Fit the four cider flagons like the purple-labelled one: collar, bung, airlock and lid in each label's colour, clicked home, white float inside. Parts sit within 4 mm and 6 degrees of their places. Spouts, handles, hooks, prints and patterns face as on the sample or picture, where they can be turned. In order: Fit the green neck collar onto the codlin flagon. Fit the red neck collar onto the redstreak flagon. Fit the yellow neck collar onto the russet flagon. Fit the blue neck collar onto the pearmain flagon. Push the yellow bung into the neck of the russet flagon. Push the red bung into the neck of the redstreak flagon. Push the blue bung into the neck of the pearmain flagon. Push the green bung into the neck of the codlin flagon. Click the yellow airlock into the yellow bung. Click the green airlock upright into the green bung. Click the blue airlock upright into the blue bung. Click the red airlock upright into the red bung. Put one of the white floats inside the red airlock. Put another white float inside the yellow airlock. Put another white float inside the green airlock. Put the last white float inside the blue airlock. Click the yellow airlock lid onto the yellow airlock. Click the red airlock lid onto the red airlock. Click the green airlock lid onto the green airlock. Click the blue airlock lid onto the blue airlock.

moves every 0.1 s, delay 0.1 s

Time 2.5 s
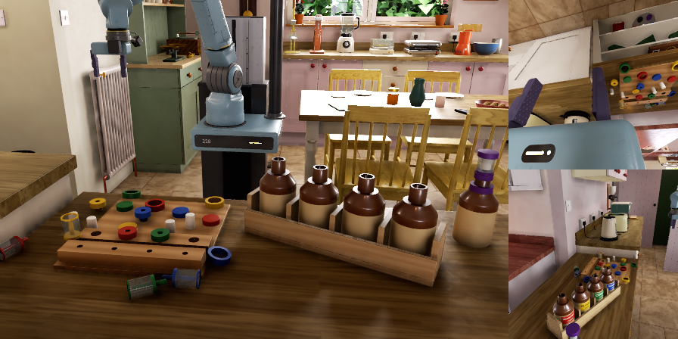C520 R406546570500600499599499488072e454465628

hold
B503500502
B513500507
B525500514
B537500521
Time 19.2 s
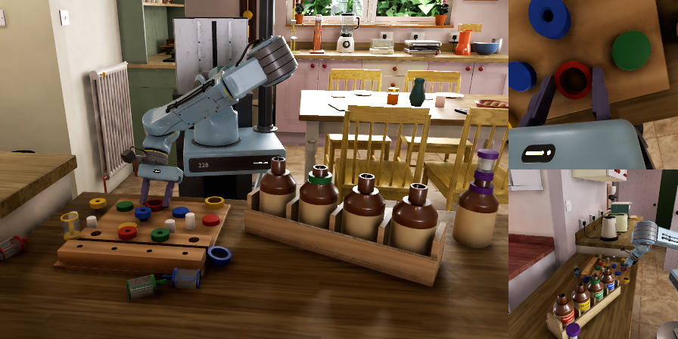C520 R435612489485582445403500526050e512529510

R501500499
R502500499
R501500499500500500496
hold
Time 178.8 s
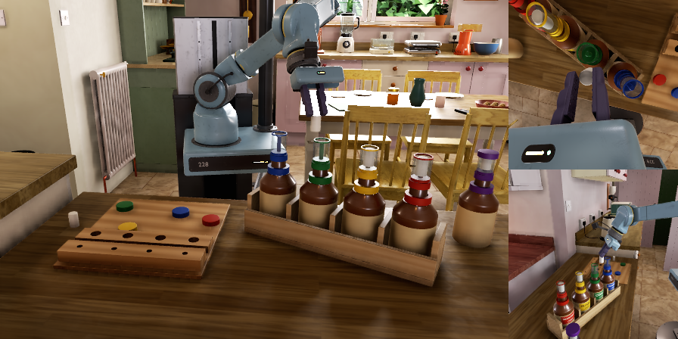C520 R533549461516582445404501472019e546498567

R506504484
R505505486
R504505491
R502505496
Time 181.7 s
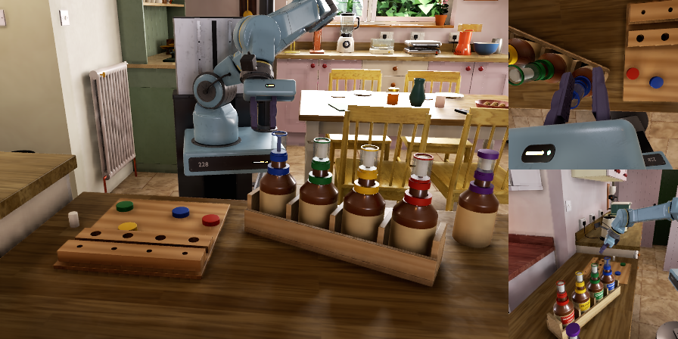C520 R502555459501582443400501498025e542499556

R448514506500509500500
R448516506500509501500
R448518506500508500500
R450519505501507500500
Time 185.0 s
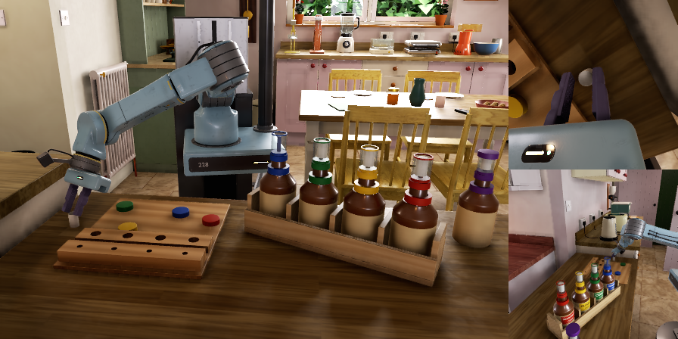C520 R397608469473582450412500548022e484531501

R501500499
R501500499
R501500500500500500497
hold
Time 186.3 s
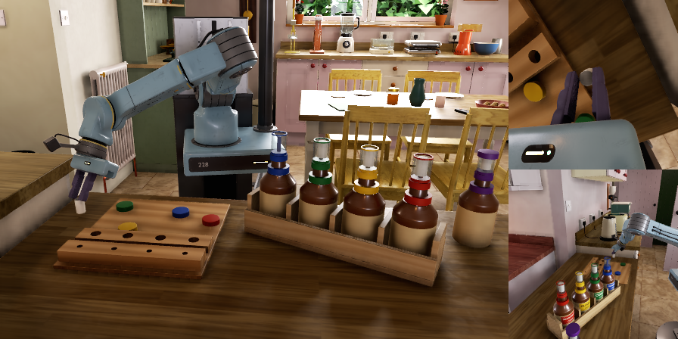C520 R404598469474582449411500545019e491522505

R547474502500494500500
R547475502500494500500
R547475502500494500500
R548475502500494500500e535479533
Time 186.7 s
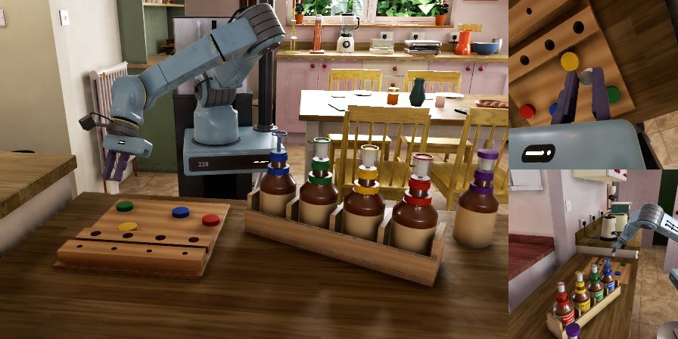C520 R425586470479582447407500537019e506510516

R548476502500494500500e533482534
R548476502500493500500e530481537
R549475502500493500500e527481539
R549476502500493500500e525484539
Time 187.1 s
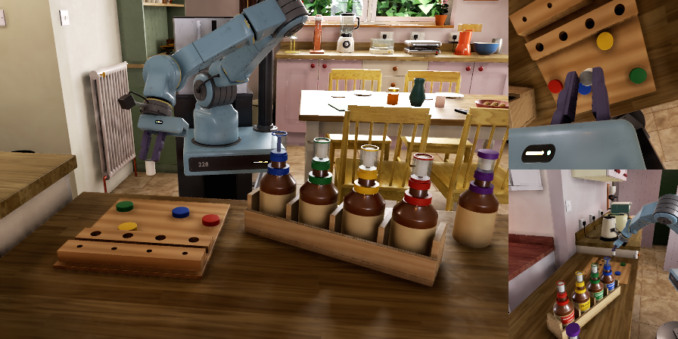C520 R443576471483582445404500529019e521501531

R549477502500492500500e523486539
R549478502500492500500e521489538
R550478502500492500500e519491537
R551478502500491500500e517492537
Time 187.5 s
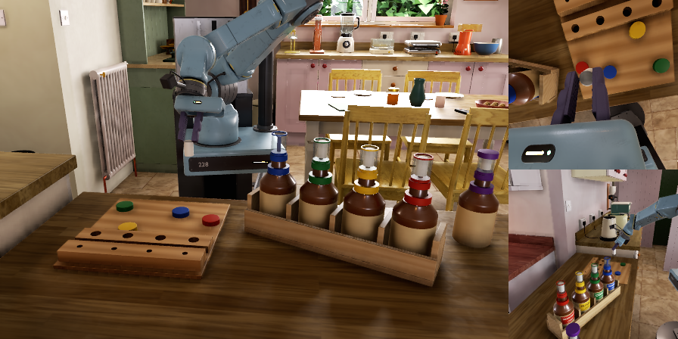C520 R467565472491582444401500516019e532494549

R550479503500490500500e514494534
R551481502500489499500
R551482502500489499500
R549484502500488500500
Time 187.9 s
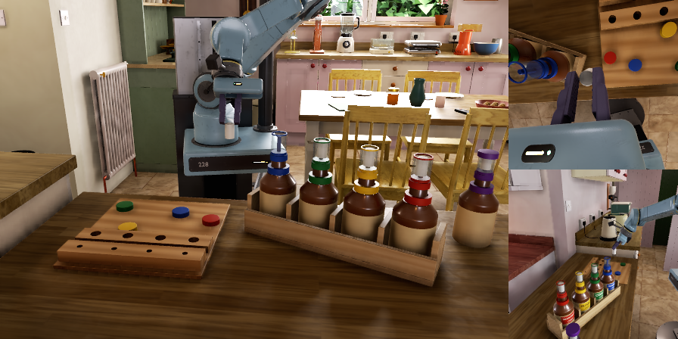C520 R490556473500582443400500501019e538491564

R547487503500488500500
R536491502500490500500
R522495501500494500500
R510498500500497500500
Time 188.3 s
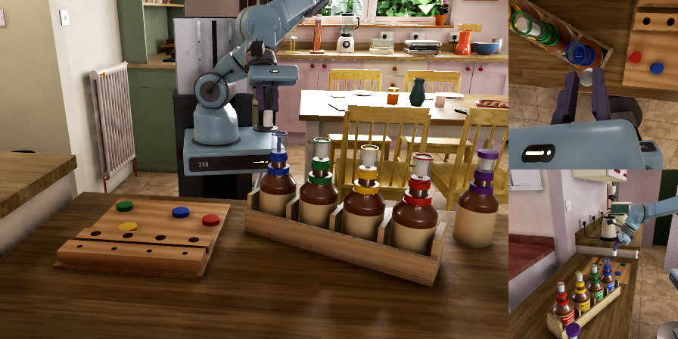C520 R510550475509582444401500485019e541490574

hold
hold
R500500500
hold
R501501497
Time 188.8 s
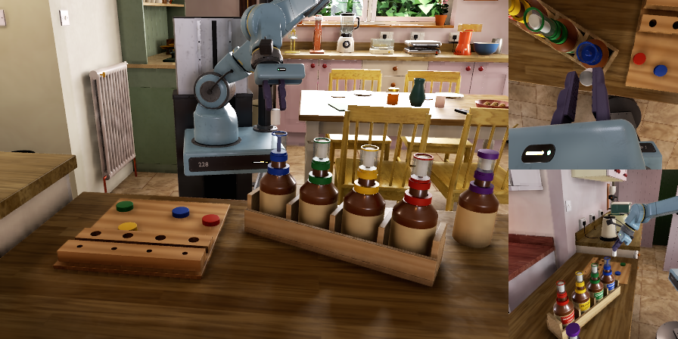C520 R512549475510582444402500482019e541490575

R502502492
R503503486
R504504483
R504505485
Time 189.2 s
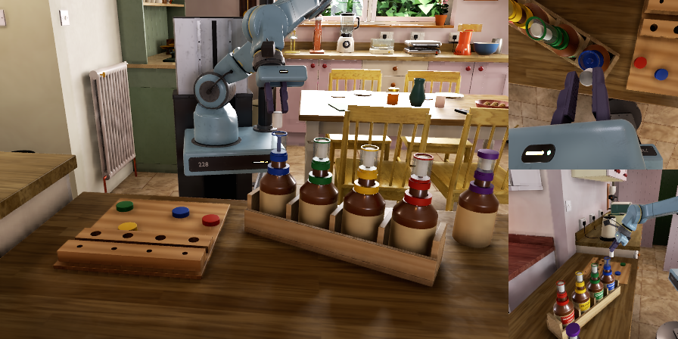C520 R513550470510582444402500482019e542491572

R502505489
R501505495
R500506498
R500509500
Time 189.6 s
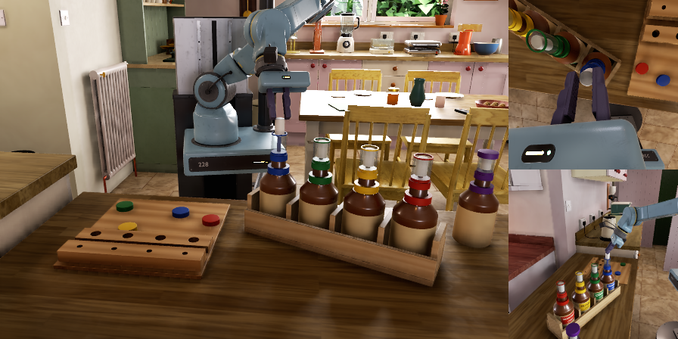C520 R514552466510582444402500482019e542494567

R500511500
R500512500
R500511500
R500508500
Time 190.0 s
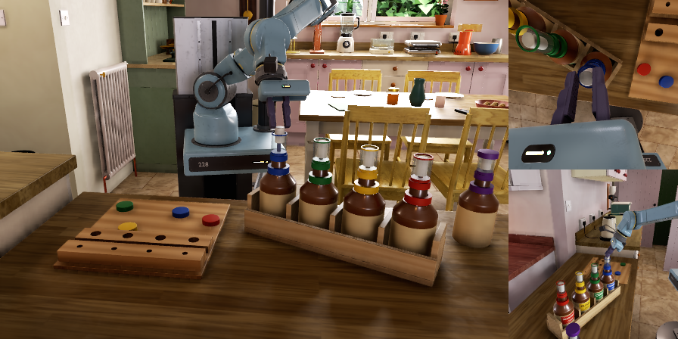C520 R514557466510582444402500482019e543495566

R500505500
hold
hold
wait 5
R499498501500500500509
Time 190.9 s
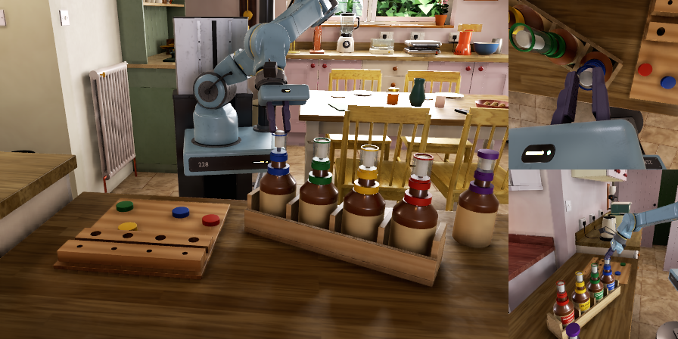C520 R514559466510582444402500482019e544496565

R497495502
R488493504500502500500
R475493507500504500500
R462497509500505500500
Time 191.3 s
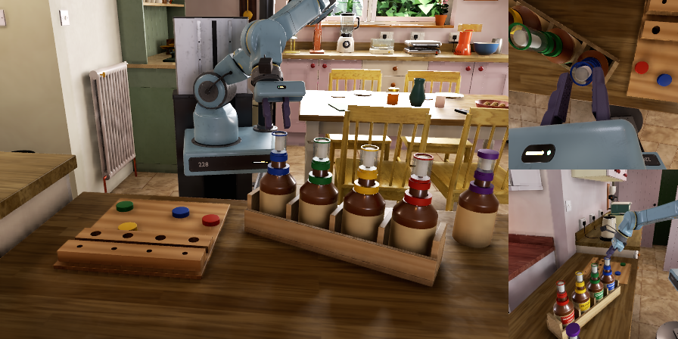C520 R511557468509582444401500484028e543495566

R453503508501507500500e486492488
R449509506501508500518e486496481
R447513504500508500500e484498475
R448517501500507500500e483500471
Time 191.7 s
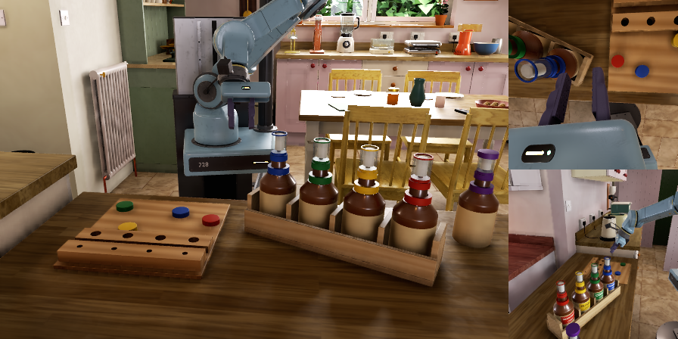C520 R490559471503582443400500494034e537491561

R449521499500507500500e482505466
R451525497500507500500
R453527496500507500500
R454530494500507500500
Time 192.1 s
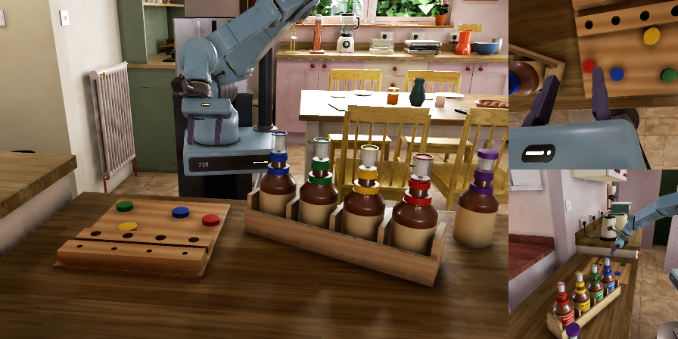C520 R468568470497582443400500505046e529493547

R455532492500507500500
R459533490500506500500
R460534490500506500500e479532459
R461535489500506500500
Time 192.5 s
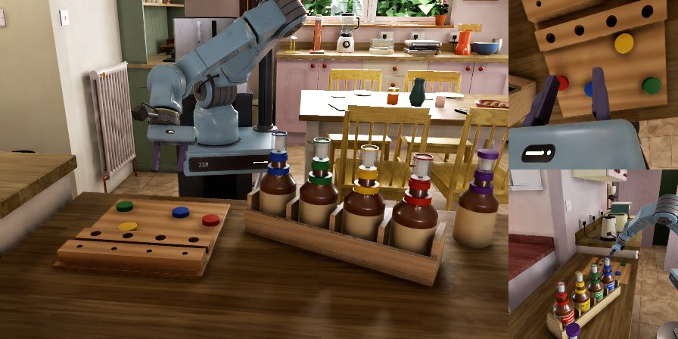C520 R448583466492582444401501515046e519502529

R462538488500506500500
R466537488500505500500
R473534490500504500500
R480528492500503500500
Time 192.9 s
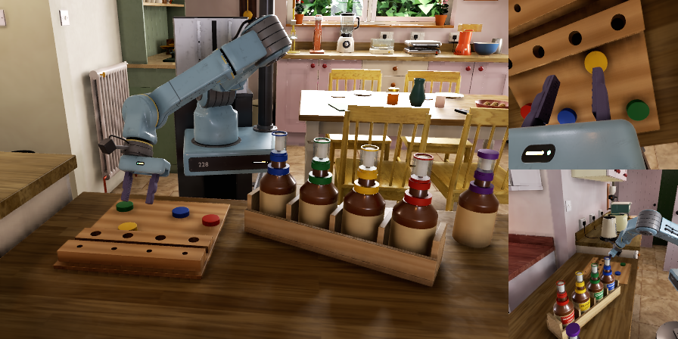C520 R433599461487582445403501523046e508517513

R490519496
R497509499
R500504500
hold
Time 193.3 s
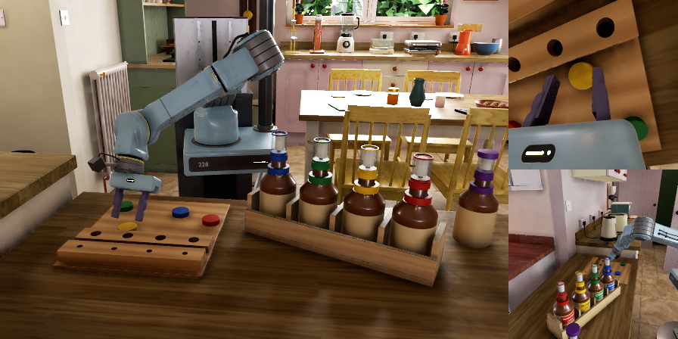C520 R428606459486582445403500525046e504525508

hold
hold
R499502500
R499505500
R499510500e502513496
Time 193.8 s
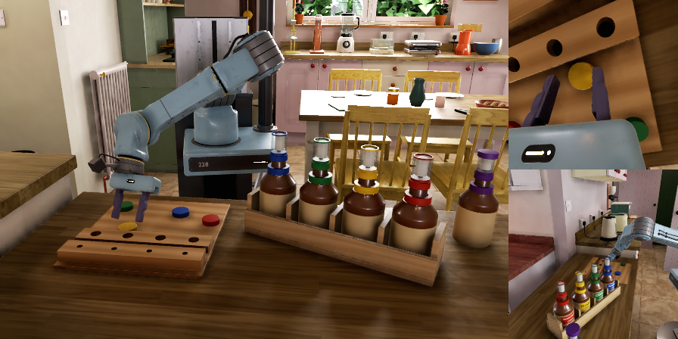C520 R428607459486582445403500525046e504526507

R499512500e502514496
R500510500e502507498
R500505500500500500485
R501502500
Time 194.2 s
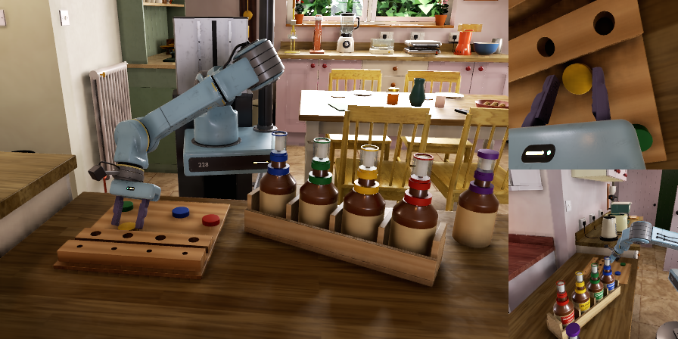C520 R428611459486582445403500525046e504530506

hold
R501501500
hold
R501501500
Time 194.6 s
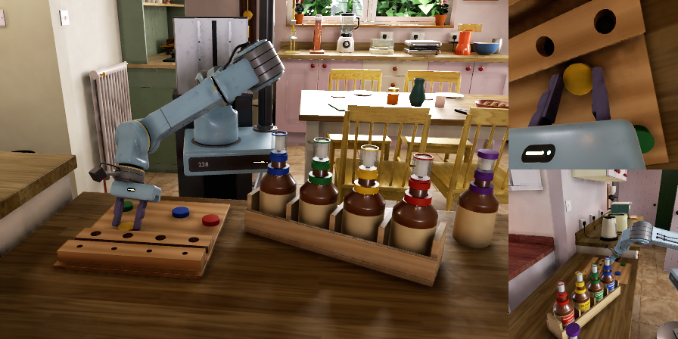C520 R428611459486582445403500525039e504531506

hold
hold
R501496500
R501490499
R506481499
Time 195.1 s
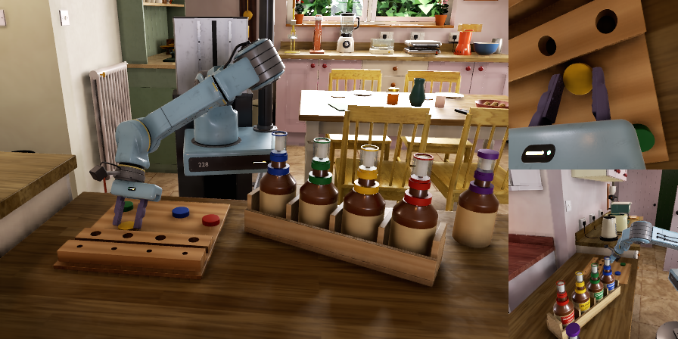C520 R429610459486582445403500525039e504530506

R513474499500499500500
R524468499500497501500
R534466497500496500500e525473524
R541465497500496500500
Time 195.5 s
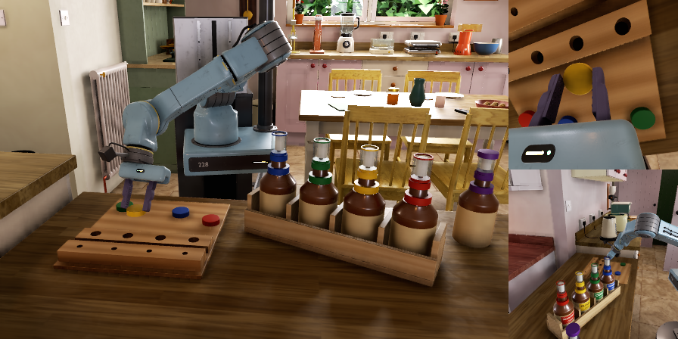C520 R436598459487582444403500522039e509520512

R543466497500496500500
R543466497500496500500
R543467496500495500500
R544467496500495500500
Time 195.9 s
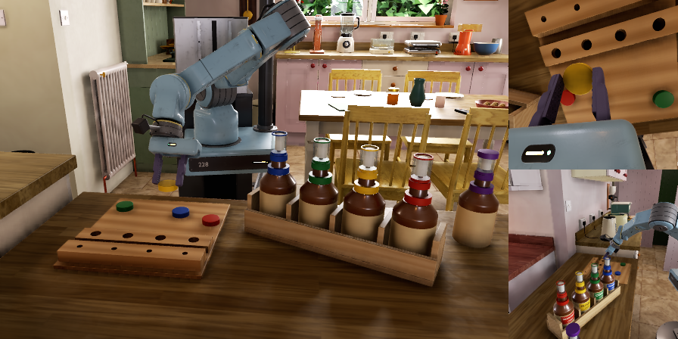C520 R455583457491582444401500516039e520509525

R544469496500495500500e521485531
R546469496500495500500
R545471497500495500500
R546471496500494500500
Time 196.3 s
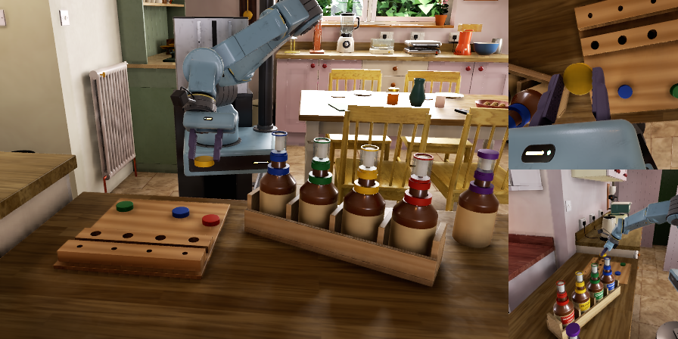C520 R475570456495582443400500508039e529501539

R548472496500494500500
R547474497500494500500
R548476497499493500500
R549479496499493500500
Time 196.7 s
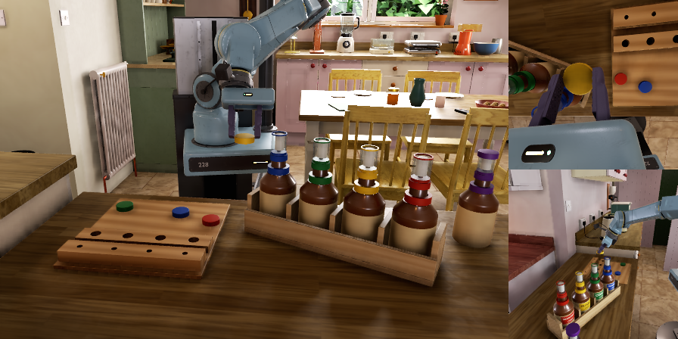C520 R496557455501582443400500499039e536497550

R551481496500492500500e513504515
R552484496500491500500
R553489496500491500500
R554495497500491499500
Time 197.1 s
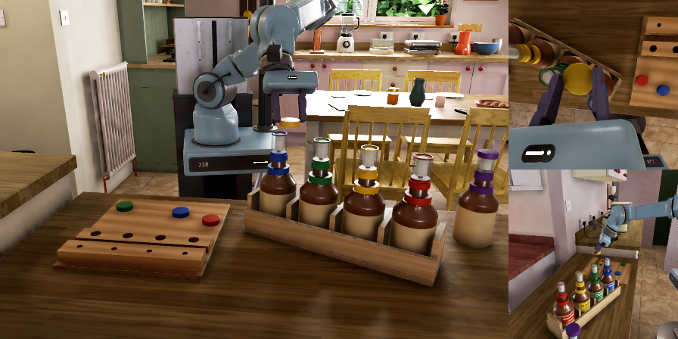C520 R519549453508582444401500486039e541498557

R553501497500490499500
R551509497500489500500
R545514497500489500500
R534513498500492500500
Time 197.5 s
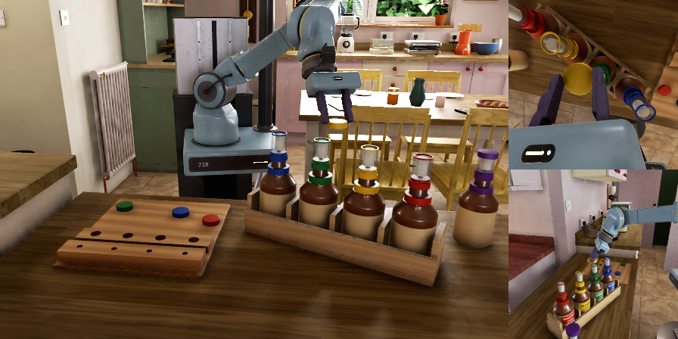C520 R542551452516582446404500471039e545502560

R520510499500495500500
R510505499
hold
hold
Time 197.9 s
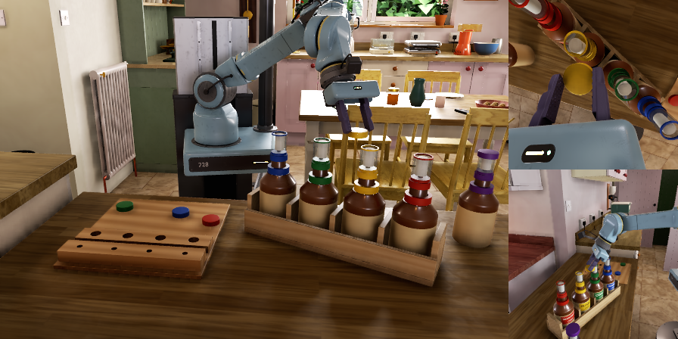C520 R550555451520582447406500465039e547505559

hold
R501501497
R503501493
R506502486
R507502482
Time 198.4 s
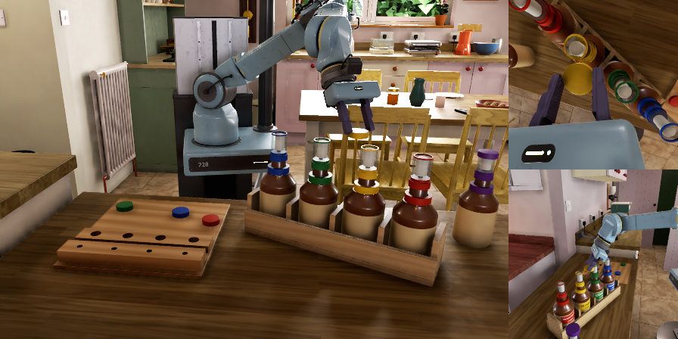C520 R550555450520582447406500465039e547506557

R507503481
R506503484
R504503490e501510491
R502504495
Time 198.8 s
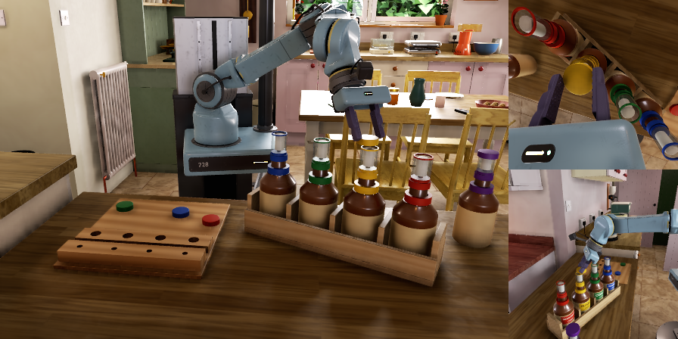C520 R553556442520583447406500465039e546511550

R501505498
R500506500
R500506501
R500506500
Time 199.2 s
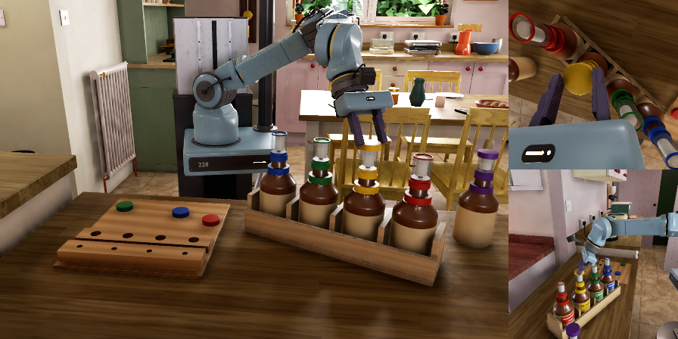C520 R554558441520582447406500465039e547513549

R500505500
hold
R500504500
hold
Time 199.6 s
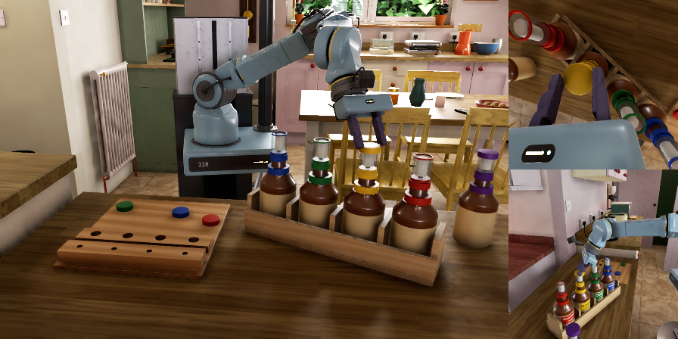C520 R554559441520582447406501465039e547513549

hold
R500507500
R500509500
R500514500
R500518500
R500521500
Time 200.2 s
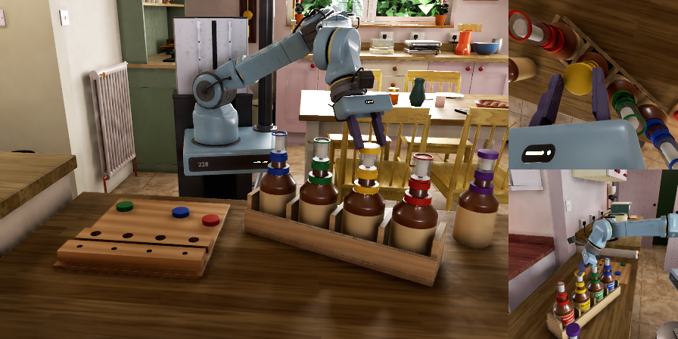C520 R554559441521581446406501465039e547513549

R500523500
hold
hold
R500520499
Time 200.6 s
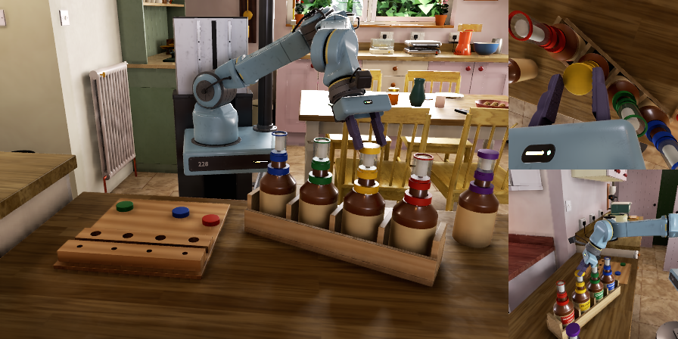C520 R553560441523580445406503466039e547513550

R500517499502499504500
R500511500
R500505500502499504510
R500502499502500504509
